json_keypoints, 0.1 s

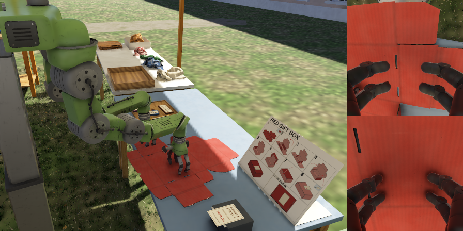R 531 -56 17, 1 0 -100, -1 100 0, 72, tips 18 -44 146, 18 44 146, -18 44 146, -18 -44 146. L 457 144 49, 0 -22 -98, 5 98 -22, 45, tips 18 30 131, 18 -30 131, -18 -30 131, -18 30 131. Base. Camera -62 -989 848, 46 77 -45, 87 -50 3
{"right": {"points": [530.4, -56.5, 137.3, 531.5, -102.3, 17.2, 530.9, -10.3, 17.3], "thumb": [18.4, -43.9, 146.4], "index": [18.4, 44.1, 146.2], "middle": [-18.4, 43.9, 146.2], "ring": [-18.4, -43.9, 146.3]}, "left": {"points": [457.4, 169.8, 166.0, 458.5, 175.4, 41.8, 455.4, 112.3, 55.8], "thumb": [18.2, 30.3, 131.1], "index": [18.4, -30.3, 130.8], "middle": [-18.4, -30.4, 130.9], "ring": [-18.4, 30.4, 130.8]}, "base": [0.0, 0.0, 0.000]}

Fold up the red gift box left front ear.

{"right": {"points": [528.5, -57.1, 127.6, 528.7, -107.4, 7.8, 528.5, -7.6, 7.5], "thumb": [18.4, -43.2, 146.1], "index": [18.4, 52.1, 147.2], "middle": [-18.4, 43.8, 146.3], "ring": [-18.4, -50.9, 147.3]}, "left": {"points": [403.9, 202.3, 151.4, 402.6, 198.7, 27.2, 396.5, 137.2, 45.8], "thumb": [18.1, 29.8, 130.8], "index": [18.4, -30.1, 131.0], "middle": [-18.4, -30.1, 131.0], "ring": [-18.4, 30.1, 131.0]}}
